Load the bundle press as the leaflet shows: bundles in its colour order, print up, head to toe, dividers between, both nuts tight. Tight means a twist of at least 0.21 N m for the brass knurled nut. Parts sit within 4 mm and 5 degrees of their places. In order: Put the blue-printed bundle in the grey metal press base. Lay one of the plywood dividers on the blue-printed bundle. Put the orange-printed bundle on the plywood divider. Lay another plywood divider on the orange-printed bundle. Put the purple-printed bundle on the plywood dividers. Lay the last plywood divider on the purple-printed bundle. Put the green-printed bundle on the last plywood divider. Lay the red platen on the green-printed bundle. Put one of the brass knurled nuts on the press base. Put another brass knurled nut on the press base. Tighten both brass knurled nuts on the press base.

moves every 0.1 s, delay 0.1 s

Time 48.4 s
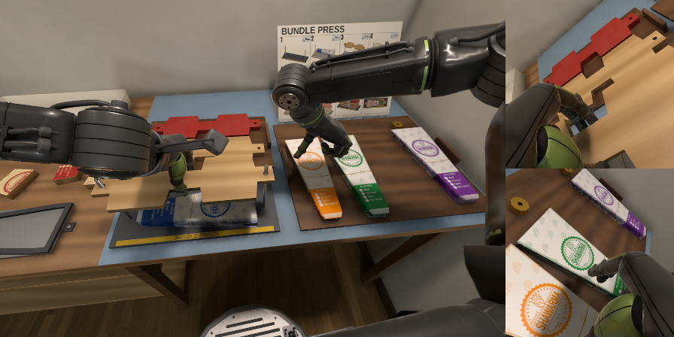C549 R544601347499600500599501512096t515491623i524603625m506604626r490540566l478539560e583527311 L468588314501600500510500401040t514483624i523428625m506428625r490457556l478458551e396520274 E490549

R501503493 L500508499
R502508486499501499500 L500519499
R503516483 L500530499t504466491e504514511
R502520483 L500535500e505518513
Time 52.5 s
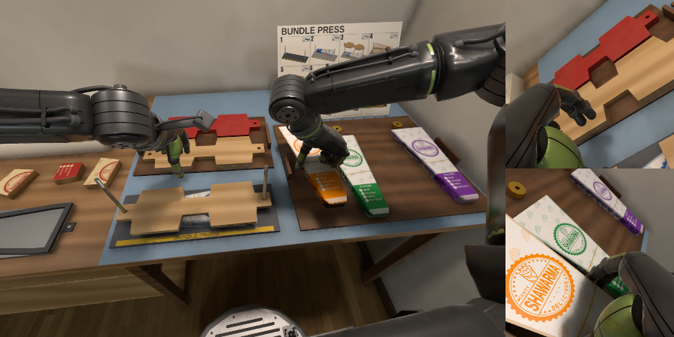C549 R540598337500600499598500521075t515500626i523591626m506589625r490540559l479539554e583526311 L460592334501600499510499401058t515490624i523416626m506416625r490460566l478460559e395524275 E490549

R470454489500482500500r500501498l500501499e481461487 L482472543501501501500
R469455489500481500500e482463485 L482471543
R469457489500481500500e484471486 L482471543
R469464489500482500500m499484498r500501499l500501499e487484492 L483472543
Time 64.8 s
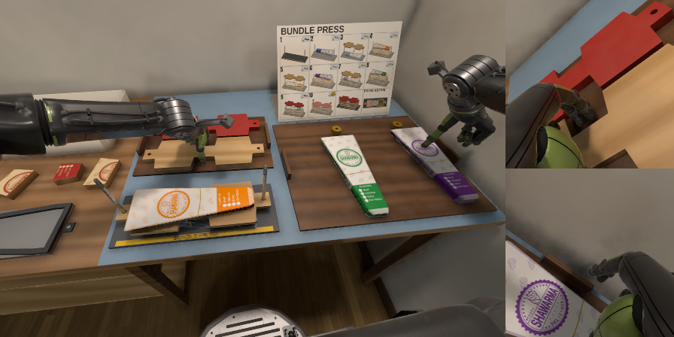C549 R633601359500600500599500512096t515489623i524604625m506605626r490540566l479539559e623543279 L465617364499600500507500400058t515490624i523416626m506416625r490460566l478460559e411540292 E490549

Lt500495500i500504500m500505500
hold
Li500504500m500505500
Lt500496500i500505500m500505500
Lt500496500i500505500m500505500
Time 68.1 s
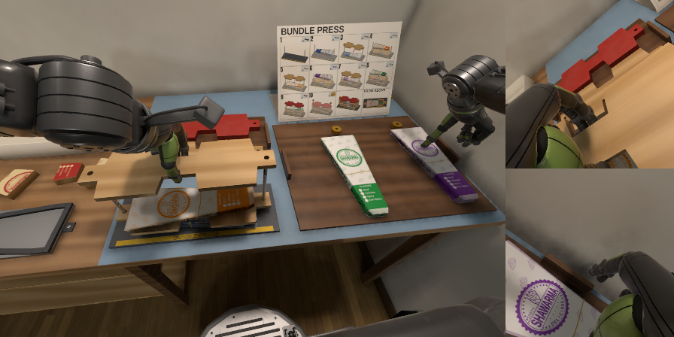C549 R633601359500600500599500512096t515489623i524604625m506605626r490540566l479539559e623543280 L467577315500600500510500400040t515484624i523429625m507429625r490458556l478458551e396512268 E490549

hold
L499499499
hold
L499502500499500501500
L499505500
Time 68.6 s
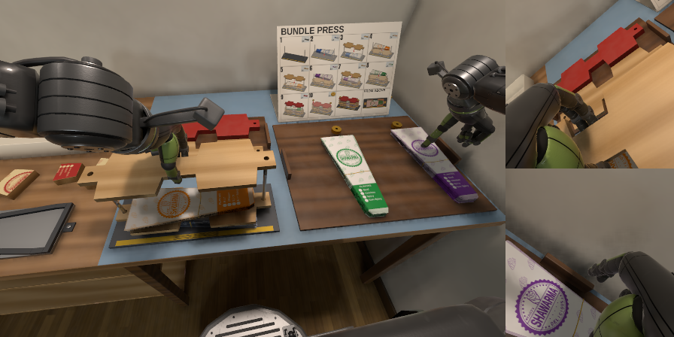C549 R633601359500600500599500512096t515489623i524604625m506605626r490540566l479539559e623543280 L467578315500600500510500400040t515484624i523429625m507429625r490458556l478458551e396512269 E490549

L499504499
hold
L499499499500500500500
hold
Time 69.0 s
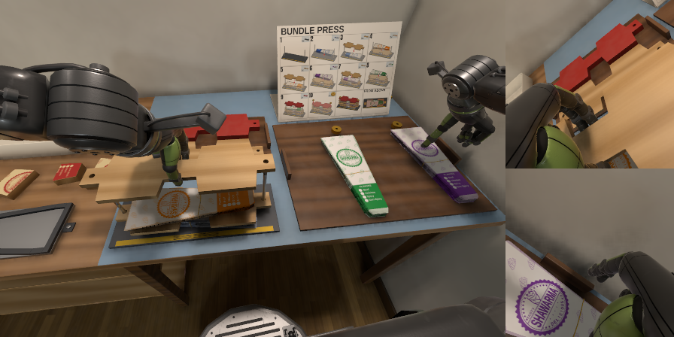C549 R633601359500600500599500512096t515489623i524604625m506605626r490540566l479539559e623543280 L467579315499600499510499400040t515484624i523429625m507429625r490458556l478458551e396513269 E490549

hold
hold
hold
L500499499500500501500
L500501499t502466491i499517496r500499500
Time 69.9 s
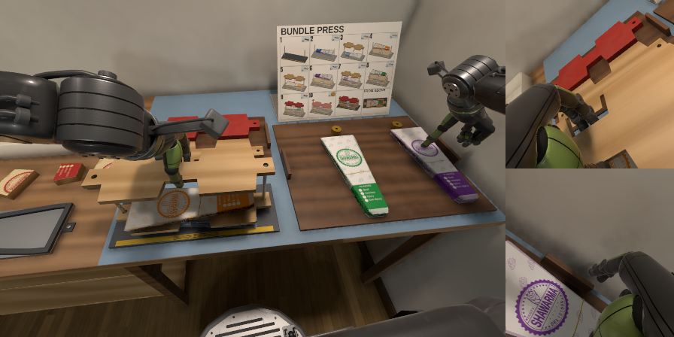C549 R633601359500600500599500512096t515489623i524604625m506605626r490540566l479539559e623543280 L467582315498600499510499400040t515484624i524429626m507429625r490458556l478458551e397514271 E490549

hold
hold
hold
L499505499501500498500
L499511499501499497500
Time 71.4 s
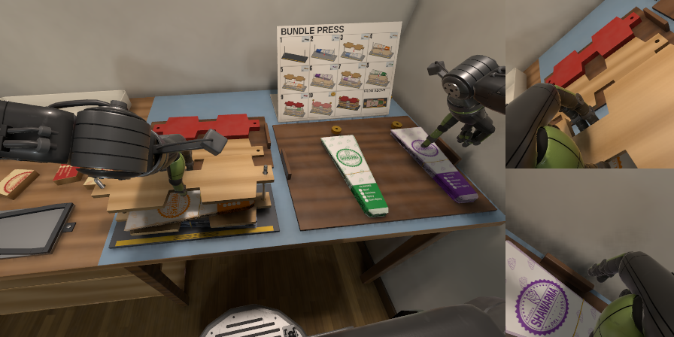C549 R633601359500600500599500512096t515489623i524604625m506605626r490540566l479539559e623543280 L467588315500600500511500401040t515484624i524429626m507428625r490458556l478458551e396518273 E490549

R502508479t500505501i500496500m500496500 L500524499e504510510
R503514471t500504501i500501500m500499500 L500530499e504516513
R503517474t500512502i500496501m500495500r500500498l500500499 L499529499e504517512
R501518485t500503501i500499500m500498500r500500501l500499500 L499521499e504514509
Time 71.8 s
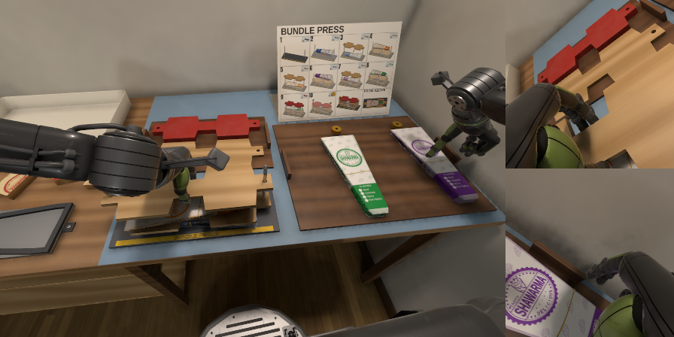C549 R635605351500600500599500512091t515494625i523599626m506600626r490540566l479539559e627546272 L467598315501600500511500401040t515483624i524429626m507428625r490458556l478458551e397522277 E490549

R499516494t500510501i500494501m500494500r500500498l500500498 L499511499e502507505
R499513498t500495499i500501499m500501500r500500501l500500501
R500512499t500501500i500501500m500497500r500500499l501500500 L499499499
R500511499t500493498i500503499m500503500r500500501l500500501
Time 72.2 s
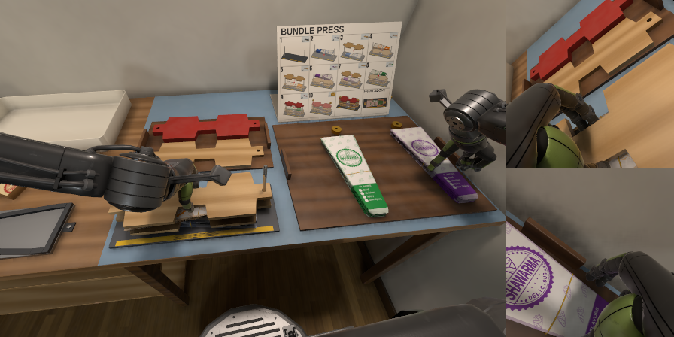C549 R635614347500600500599500512081t515501626i523596626m506597626r490540565l479539559e628549270 L467605315501600500511500401040t515483624i524429626m507428625r490458556l478458551e398526279 E490549

R500508499m500502500r500500501
R500503499
hold
Rt500499500
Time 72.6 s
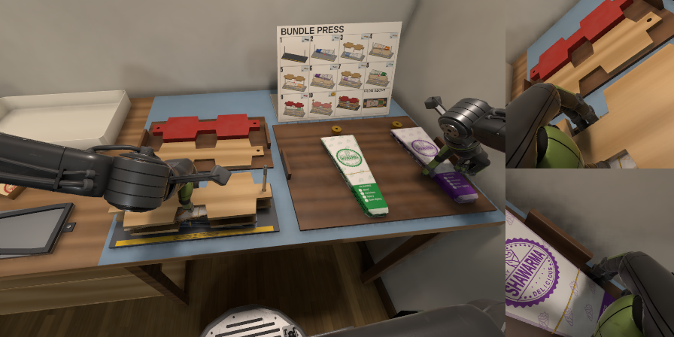C549 R635617347500600500599500512088t515496624i523599626m506598626r490540566l478539559e628549271 L467605315501600500511500401040t515483624i524429626m507428625r490458556l478458551e398526279 E490549

hold
Rt500505500i500496500m500496500 L499499499t502482497i499509498m499509497
Rt500505500 Lt501500500i500501500m500501500
Rt500505500i500496500m500496500 Lt500502500i500498500m500498500
Rt500504500i500496500m500495500 Lt500504500i500496500m500496500
Rt500505500i500496500m500495500 Lt500508500i500488500m500489500r500501502l500501501
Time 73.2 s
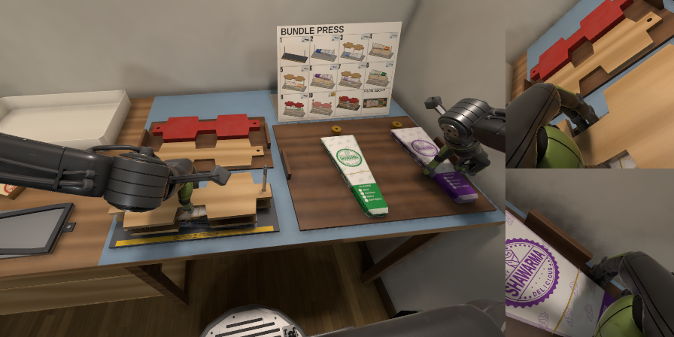C549 R635617347500600500599500512079t515501624i523594626m506595625r490540566l478539559e628549271 L467605315501600500511500401044t515486625i524427626m507427625r490458556l478458551e398526279 E490549

Ri500496500m500495500 Li500488500m500490500r500503503l501503503
Rt500504500i500501500m500495500 Lt500503500i500493500r500502506l501502505
Rt500499500m500495500 Lt500499500m499498500r500501504
Rt500499500m500495500 Lt500497500r500500503l500500502
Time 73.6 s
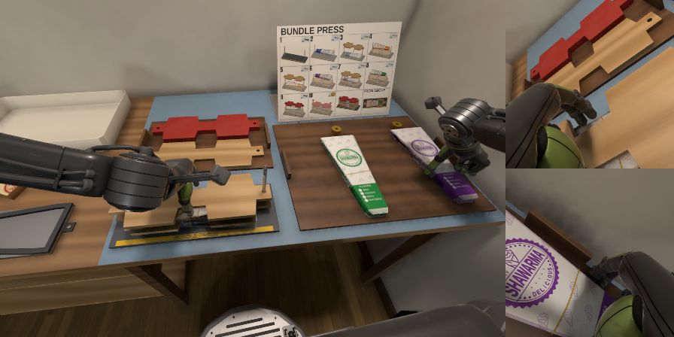C549 R635617347500600500599500512072t515504624i523592626m506590625r490540566l478539559e628549271 L467604315501600500511500401061t515492625i524416626m507417625r490460560l479461555e398526279 E490549

Rt500506500i500497500m500497500 Lr500500502l500500502
Rt501521499i500491500m500493499r500500498l501500498 Lr500500502
Rt502533496i499485500m500487498r500500497 Lr500500502
R498495499t502533495i499485500m500485497l501500497 L500496499r500500502l500500502
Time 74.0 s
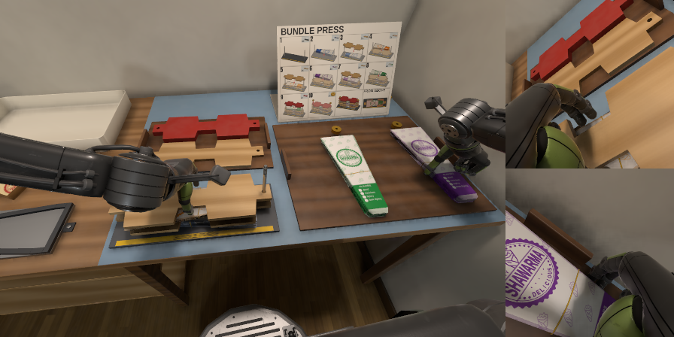C549 R635617347500600500599500512069t515506624i524591625m506589625r490540565l479539558e628549271 L467604315501600500511500401058t516490625i524416626m506417625r490460563l478461557e398526279 E490549

R498487499500499500500t502533495i499482500m500482497r500500497 L500491499r500500502
R495477499500496500500r500500497l501500498 L495484503r500500502
R488466497500492500500m500482497l500500498 L487477511l501500501
R476461495500484500500t502533494i499483499r500500497l500500498 L477477521
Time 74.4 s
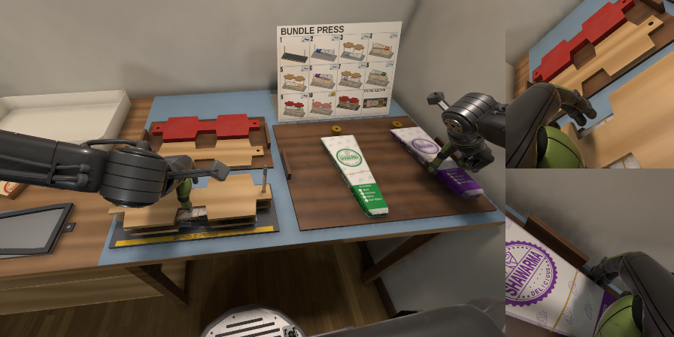C549 R634612347500600500599500514066t515508625i524590626m506588625r490540562l479539556e629549269 L466601315500600500511500401058t516490625i524416626m506417625r490460565l478461559e397524277 E490549

R464464493501474500500 L469484531500501500500e483498481
R456470492501468500500r500501497l500501498 L464490537e485502484
R453475492500465501500 L463494538e487506488
R451478492500463501500 L460495535e488507489
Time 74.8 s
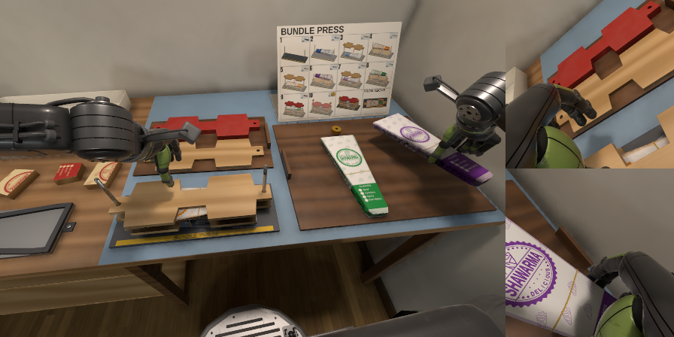C549 R620597345501600500588499548066t515508624i524590625m507588625r490540559l479540554e631551262 L454594329500600500510500400058t516490625i524416626m506417625r490460566l479461559e390523270 E490549

R450478491501462501500r500501498l500501498 L456495529e486507486
R450478490501463501500 L452494516501501500500e483508480
R450478490500463501500 L449494501e479508471
R449478491500463501500r499502499l500501499 L448495489
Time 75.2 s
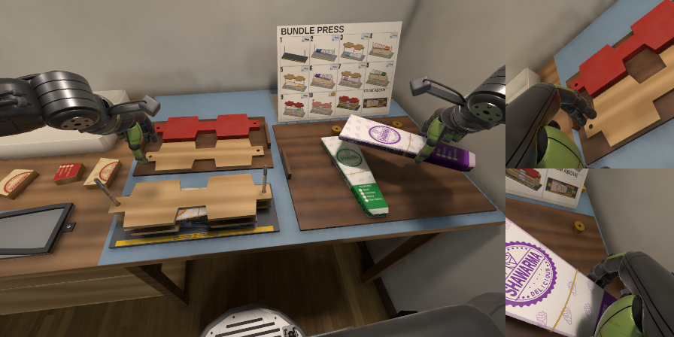C549 R599588340500600500549500587066t515508624i524589625m507588625r490541557l478541551e632553257 L435592341500600500509500400058t516490625i524416626m506417625r490460566l479461559e383526263 E490549

R449478491500463501500 L450495481
R450478491500462502500 L452496477
R450478491500462502500 L453496477500501501500
R450478492500463501500 L459497480
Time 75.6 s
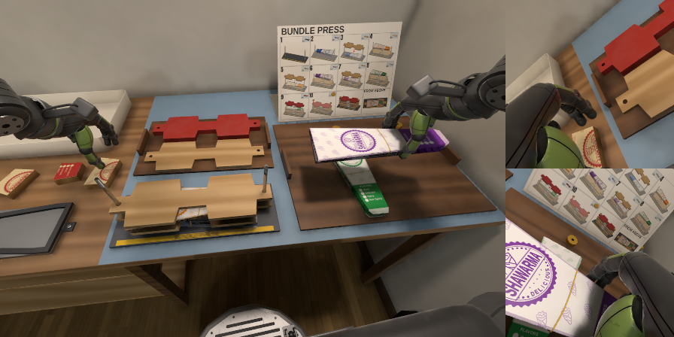C549 R578580337500600499495501600066t515508624i524589625m507588625r490543556l478542551e632551259 L414590335501600501509501400058t515490625i524416626m506417625r490460566l479461559e374532245 E490549

R450478492500463501500 L469497485
R450479492500463502500 L482498491
R451482492500463502500 L493499497
R451485493499463501500
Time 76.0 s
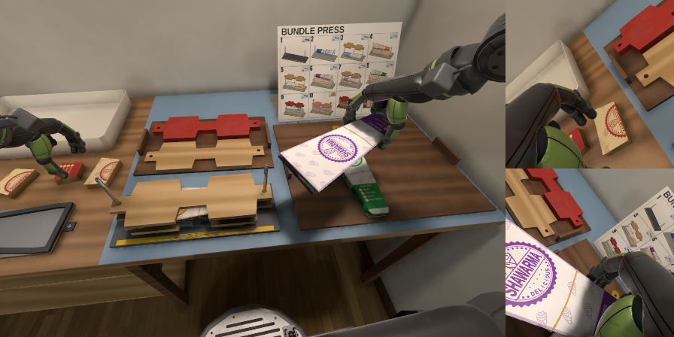C549 R557571333501600499442501582065t515508624i524589625m507588625r490543556l478542550e629544269 L400589328500600501508501400058t515490625i524416626m506417625r490460566l479461559e370538234 E490549

R451489493499464501500e480477533
R450493492499464502500e476479534
R450496491500463501500e471483537 L500499499e500497500
R450498491500463501500e466487541 Le502495500
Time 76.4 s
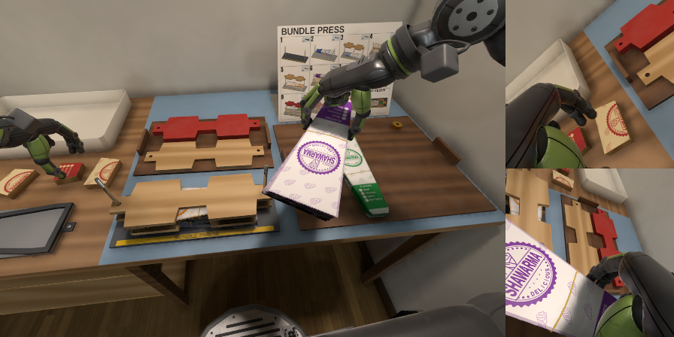C549 R535566329501600498408501538065t515508624i524589625m507588625r490543556l478542550e620534283 L400589328500600500508500400058t515490625i524416626m506417625r490460566l479461559e370538233 E490549

R451499492499464501500e461491541
R451500492499464500500e455494541
R451499491500463500500e448496540
R451499490500463501500e443498536
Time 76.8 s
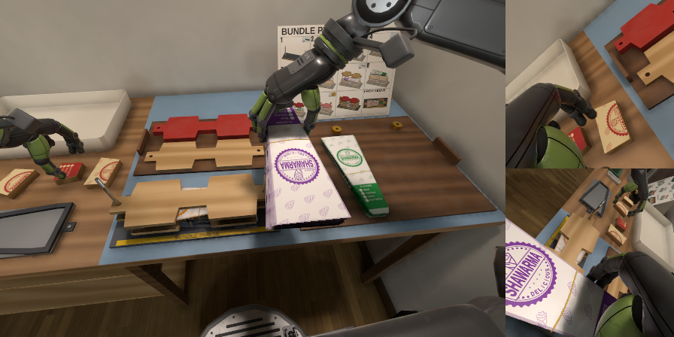C549 R513566325502600498401502483065t515508624i524589625m507587625r490543556l478542550e603529301 L400589328500600500508500400058t515490625i524416626m506417625r490460566l479461559e370537233 E490549

R452499490500463501500
R452499491500463500500
R452499491500464500500e428502520
R452499490501464500500e423501512
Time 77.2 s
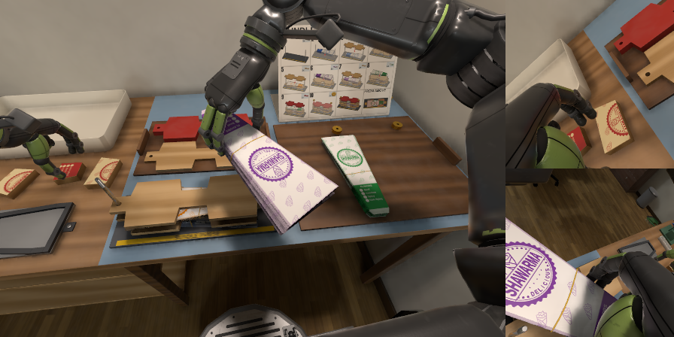C549 R492566321503600498426501433065t515508624i524589625m507587625r490543556l478542550e576530315 L400589328500600500508500400058t515490625i524416626m506417625r490460566l479461559e370537233 E490549

R452499490501463500500e419502503
R452502491501463500500t503533495m499483498e415504494
R452505491501463500500e411506483
R459517491501469500500e425509478
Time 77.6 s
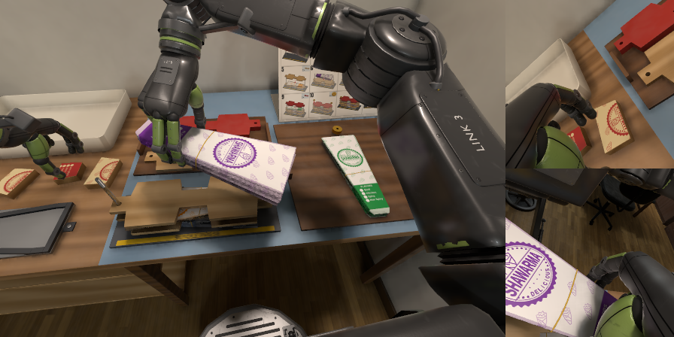C549 R468567317503600500480501402065t515508624i524589625m506587625r490543556l478542550e532531315 L400589328500600500508500400058t515490625i524416626m506417625r490460566l479461559e370537233 E490549

R471534493501478500500
R485545497501487500500
R496550499
R501545500501499500500e499522503
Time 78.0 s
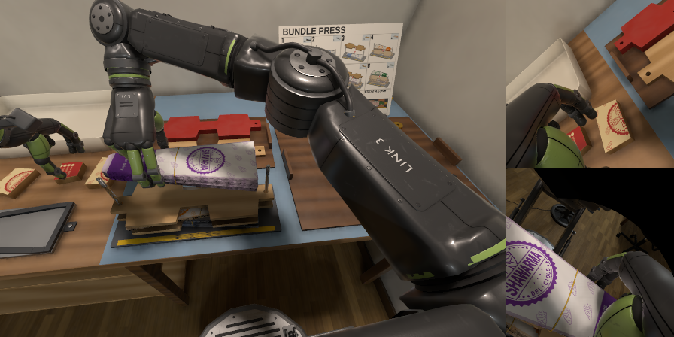C549 R457580315503600501509500400065t516508625i523589625m506587625r490543556l478542550e518538310 L401589328500600500508500400058t515490625i524416626m506417625r490460566l479461559e371537233 E490549

R502533500
R501519498
R501508498
hold
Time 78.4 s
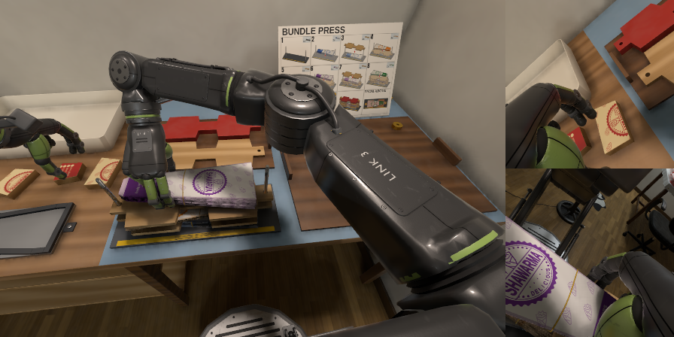C549 R457596314503600501510501401065t516508625i523589625m506587625r490543556l478542550e518546311 L400590328500600500508500400058t515490625i524416626m506417625r490460566l479461559e371537233 E490549

hold
hold
hold
R502498499 L502498499
R503498499
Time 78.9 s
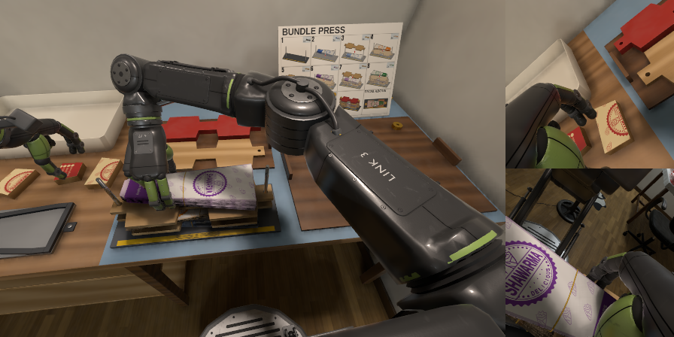C549 R457596314503600501510501400065t516508625i523589625m506587625r490543556l478542550e519547312 L400590328500600500508500400058t515490625i524416626m506417625r490460566l479461559e371537233 E490549

L502498500
hold
R502499499
hold
R502501498
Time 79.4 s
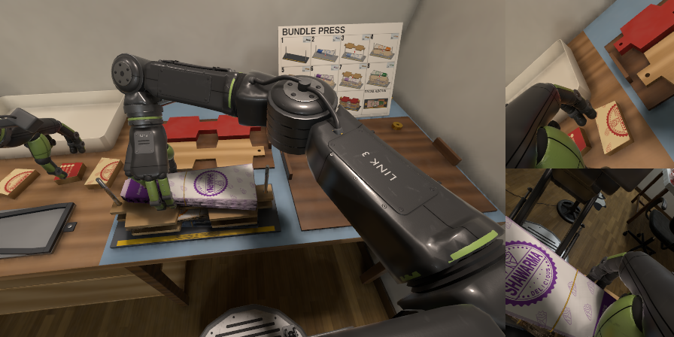C549 R457596314503600501510501400065t516508625i523589625m506587625r490543556l478542550e519547312 L401589328500600500508500400058t515490625i524416626m506417625r490460566l479461559e371537233 E490549

R501506495499499499500
R501510494499498498500
R501509495
R502506497
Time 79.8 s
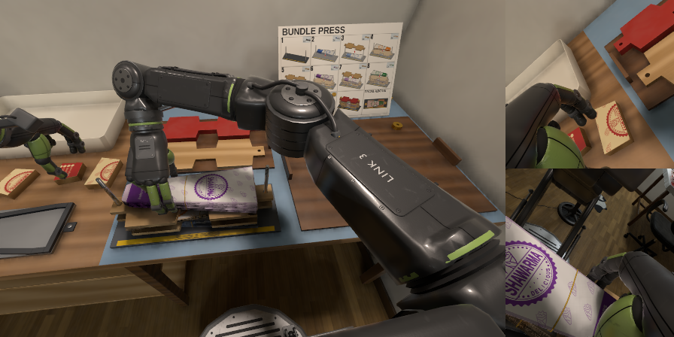C549 R457599313504600500512500401065t516508625i523589625m506587625r490543556l478542550e518549312 L401589328500600500508500400058t515490625i524416626m506417625r490460566l479461559e371537233 E490549

hold
Rt501533494 L502498499
hold
hold
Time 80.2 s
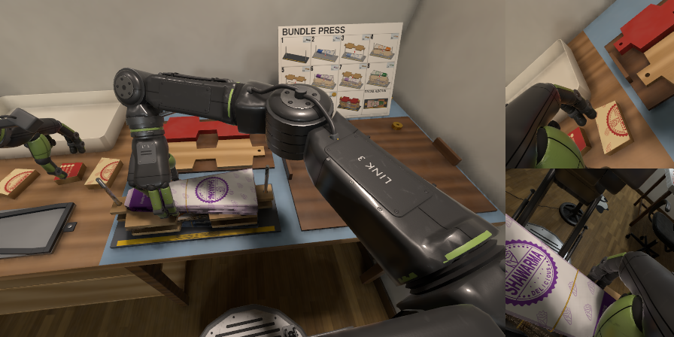C549 R458601313504600500512500401065t515508624i523589625m506587625r490543556l478542550e519549312 L401589328500600500508500400058t515490625i524416626m506417625r490460566l479461559e371537233 E490549

Rt501519498i500491500m500491499
Rt500502500i500499500m500499500
R501499499t500498500i500502500m500502500
Rt500497500i500504500m500504500
Rt500490500i500509500m500509500r500499502l500499501
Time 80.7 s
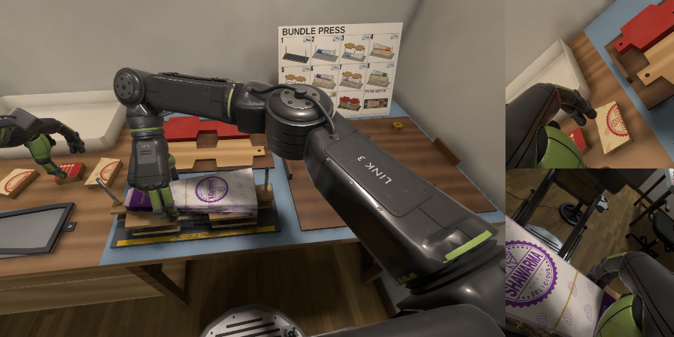C549 R457601313504600501512500401072t515504624i524592625m506590625r490543556l478542550e519549312 L401589328500600500508500400058t515490625i524416626m506417625r490460566l479461559e371537233 E490549

Rt501482498i500513499m500519499r500498504l500499503
Rt500486499i500509500m500513500r500499503l501498506
Rt500493499i500502500r500499506l501499504
Ri500501500l501497504
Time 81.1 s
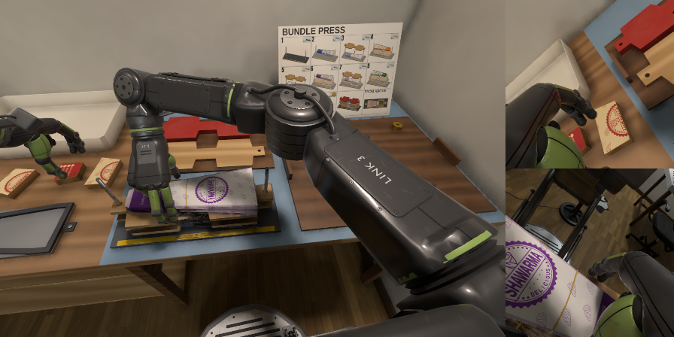C549 R457601313505600500512500401096t515488623i524604625m506605625r490541559l478540555e519549312 L401589328500600500508500400058t515490625i524416626m506417625r490460566l479461559e371537233 E490549

Rt500501500i500501500m500499500r500500504l501499503
Rt500501500r500500502
Rr500500502
Rl500500501
Rr500500502l500500501
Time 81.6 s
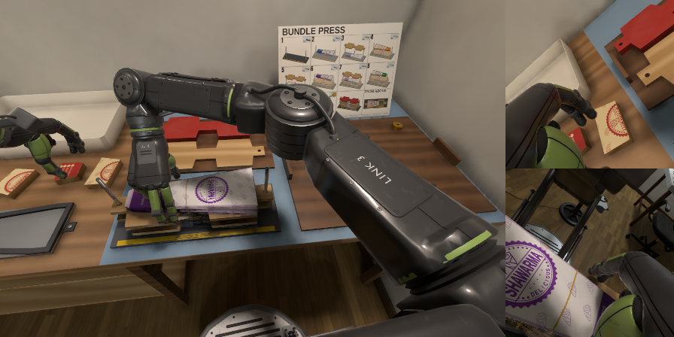C549 R457601313505600500512500401096t515490623i524604625m506604625r490541565l479539558e519549312 L401589328500600500508500400058t515490625i524416626m506417625r490460566l479461559e371537233 E490549

Rl500500501
R501497499t500498500i500501500m500502500
R501494499
R501490499
R501485499i500502499
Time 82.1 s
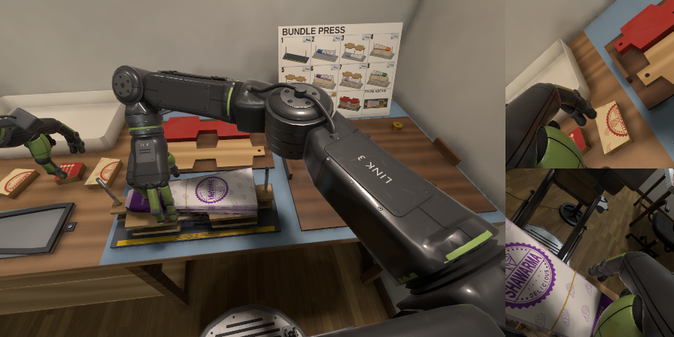C549 R457599313505600500512500401096t515488623i524604625m506606625r490541566l479539559e519549312 L401589328500600500508500400058t515490625i524416626m506417625r490460566l479461559e371537233 E490549

R505479501500504501500e504487503
R512472505500512501500e519483509
R520472510500522500500e535486514
R526478513499530500500e549490516
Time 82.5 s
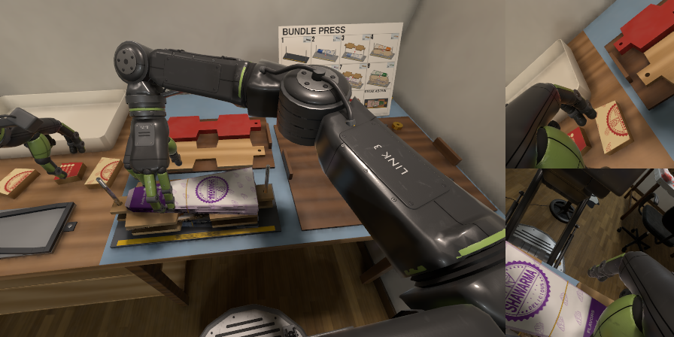C549 R462588315504600500494500400096t515488623i523602625m506606625r490541566l479539559e528542315 L401589328500600500508500400058t515490625i524416626m506417625r490460566l479461559e371537234 E490549

R530485515499535501500e558491515
R531487515500537501500
R531488515500537501500 L505500501
R531488515499536501500e558492499 L512502505
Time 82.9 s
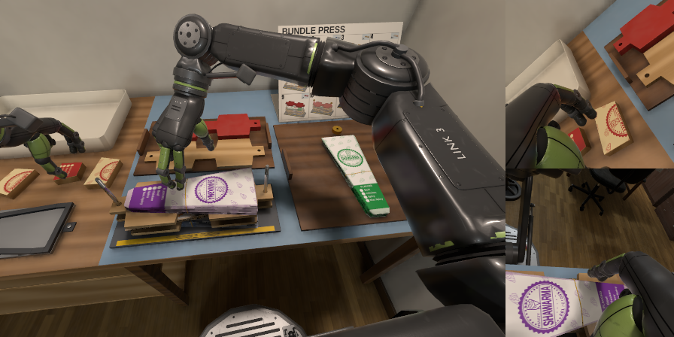C549 R474583322503600498443500418096t515488623i523602625m506606625r490541566l479539559e554539320 L401589328500600500508500400058t515490625i524416626m506417625r490460566l479461559e371536234 E490549

R531489516499536500500e555487493 L523504512
R531489516500537500500 L535506518
R532489516500537500500 L543508522
R532488516500537501500 L546509524500500500500
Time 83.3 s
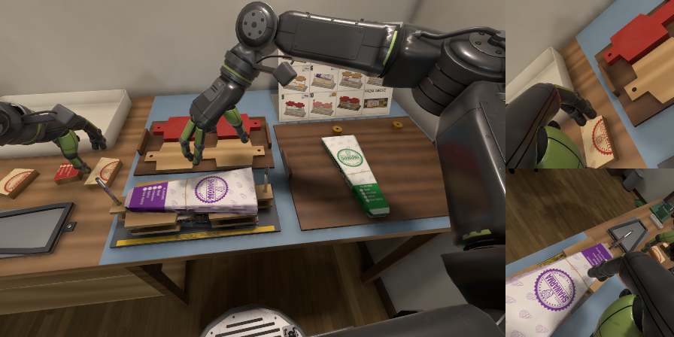C549 R485579329502600497411500455096t515488623i523602625m506606625r490541566l479539559e572534317 L412592334500600500508500400058t515490625i524416626m506417625r490460566l479461559e373533242 E490549

R531488515500536501500e541483479 L547509525e523490545
R530489514500536500500 L547509524e527491545
R530489514500537500500 L546509524e529495543
R530489515500537500500 L546509524e531499541
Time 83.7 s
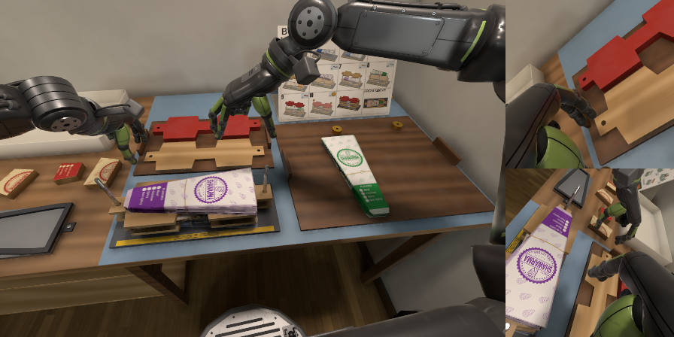C549 R498574336500600497400500509096t515488623i523602625m506606625r490541566l479539559e591527308 L432597345500600500508500400058t515490625i524416626m506417625r490460566l479461559e383529262 E490549

R530491514500536500500 L546509524e534501539
R530494512500536500500 L546509524e536504537
R531499509499537499500 L545511524e537507534
R532503507499537499500 L543513523e538510531
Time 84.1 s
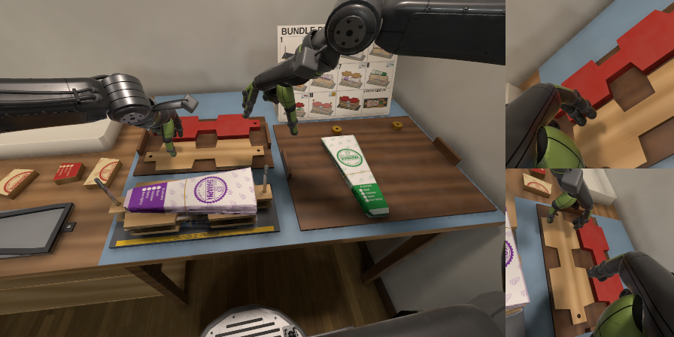C549 R513572343499600498424500566096t515488623i523602625m506606625r490541566l479539559e602518295 L455602358500600500508500400058t515490625i524416626m506417625r490460566l479461559e401530283 E490549

R532508505500537499500e511495487 L535515519e534511524
R532511503500537499500e508498491 L523516512
R532513502499537499500e506503496 L511514505
R532513502499537499500e505507500
